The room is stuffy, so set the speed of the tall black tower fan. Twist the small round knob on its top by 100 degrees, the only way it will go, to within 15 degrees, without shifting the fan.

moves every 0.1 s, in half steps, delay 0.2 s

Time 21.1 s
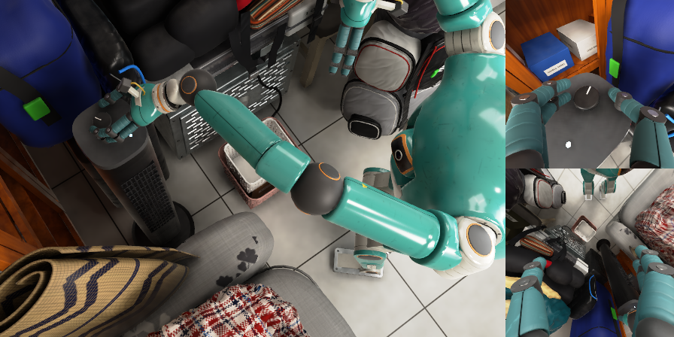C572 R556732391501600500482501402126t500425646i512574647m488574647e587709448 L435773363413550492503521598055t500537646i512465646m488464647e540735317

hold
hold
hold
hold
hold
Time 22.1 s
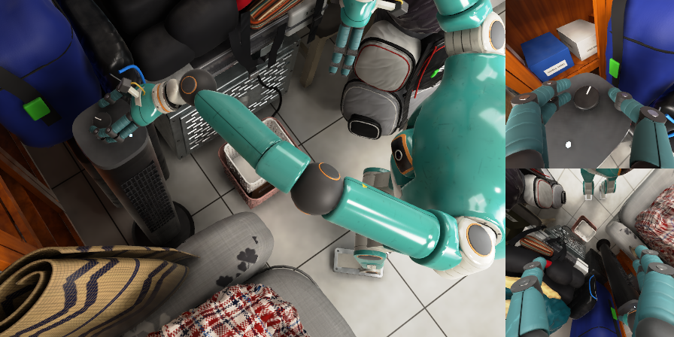C572 R556732391501600500482501402126t500425646i512574647m488574647e587709448 L435773363414550492503521598055t500537646i512465646m488464647e540735317

hold
hold
hold
hold
hold
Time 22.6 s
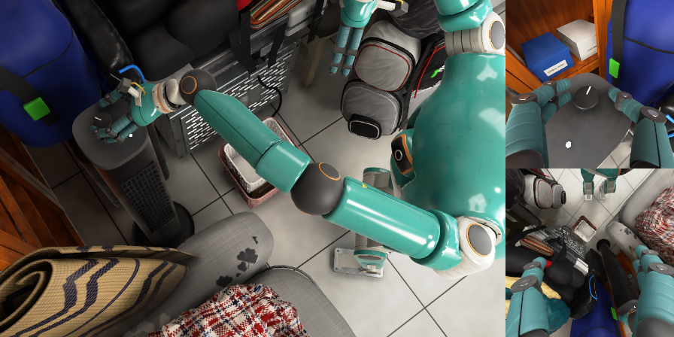C572 R556732391501600500482501402126t500425646i512574647m488574647e587709448 L435773363413550492503521598055t500537646i512465646m488464647e540735317

hold
hold
hold
hold
hold
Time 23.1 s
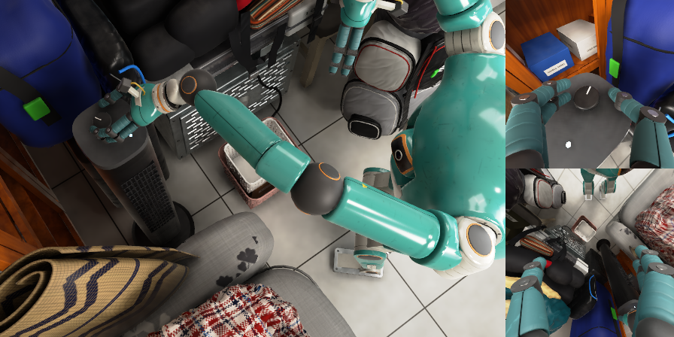C572 R556732391501600500482501402126t500425646i512574647m488574647e587709448 L435773363413550492503521598055t500537646i512465646m488464647e540735317

hold
hold
hold
hold
hold
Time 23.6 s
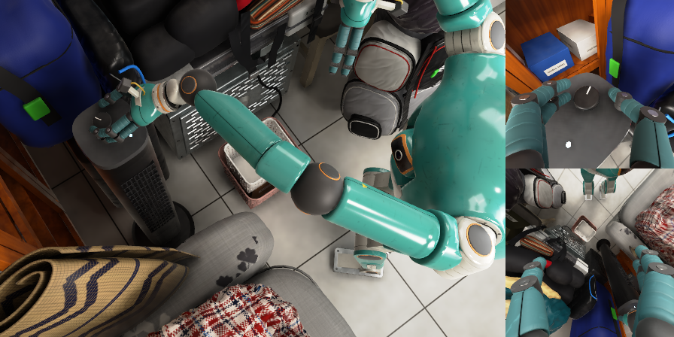C572 R556732391501600500482501402126t500425646i512574647m488574647e587709448 L435773363414550492503521598055t500537646i512465646m488464647e540735317

hold
hold
hold
hold
hold
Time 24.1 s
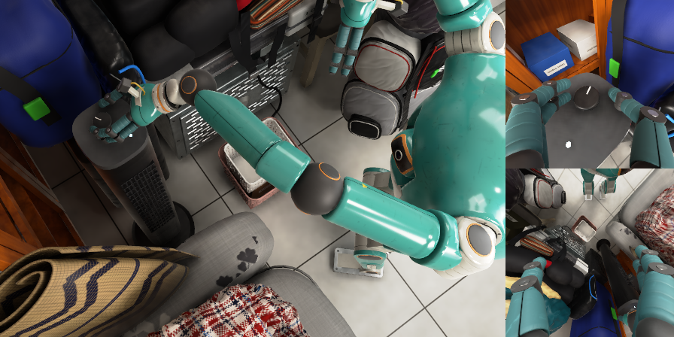C572 R556732391501600500482501402126t500425646i512574647m488574647e587709448 L435773363413550492503521598055t500537646i512465646m488464647e540735317

L500504500t500494500i500504501m500505500
L502508499t500487500i500511501m500512500
Lt500487499i500512500m500512500
Lt500487500i500512500m500512500
L501500502t500494500i500506500m500498500
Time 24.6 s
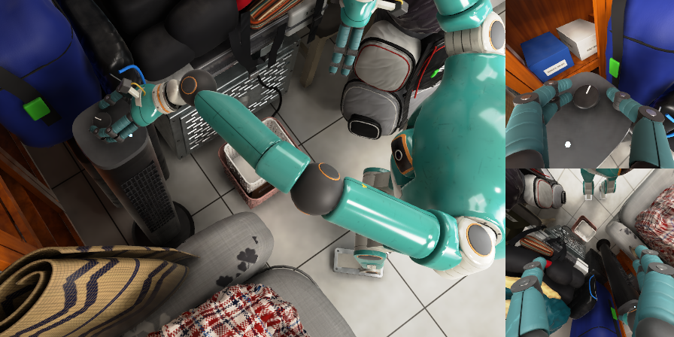C572 R556732391501600500482500402126t500425646i512574647m488574647e587709448 L435774363413550492503521598046t500532646i512468647m488468647e540735316

Lt500499500i500505500
Lt500495498i500503499m500507498
Lt500487495i500509497m500517496
Lt500478491i500514495m500522494
Lt500477490i500514495m500521494
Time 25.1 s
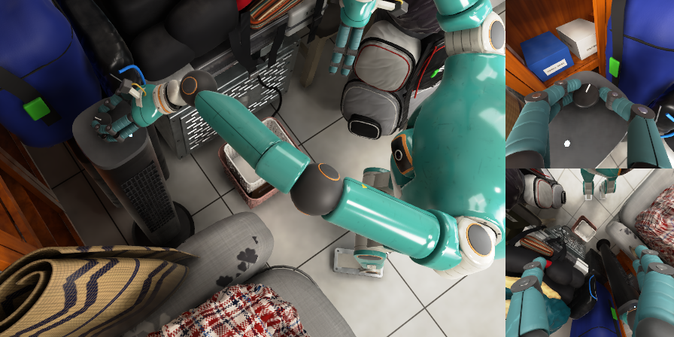C572 R556732391501600500482500402126t500425646i512574647m488574647e587709448 L435774363414550492503521598030t500522646i512480647m488471647e540735316

L502496499500498500500t500479491
Lt500483493i500508497m500516495
L502496499500500500500t500484493
L502496499500506500500t500485494i500507498m500515496
L501496497500510500500t500486494i500506497
